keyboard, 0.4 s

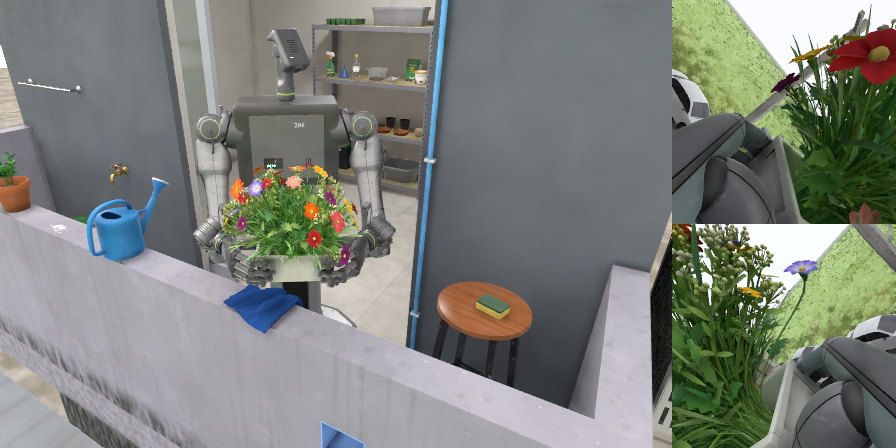R -167 610 1049, 99 10 -13, -13 -1 -99, 89, tips 18 -5 148, 25 107 151, 5 98 150, -15 100 144, -33 106 130. L -46 612 1056, -96 7 -27, -27 -2 96, 113, tips 18 17 145, 25 -112 149, 5 -114 149, -15 -115 145, -32 -117 126. Camera 1665, 0 44 90, 100 0 0

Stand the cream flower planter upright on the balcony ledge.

R> x15 ring 0 -5 0 L> x7 index 0 4 0 middle 0 6 0 ring 0 6 0 little 0 5 3
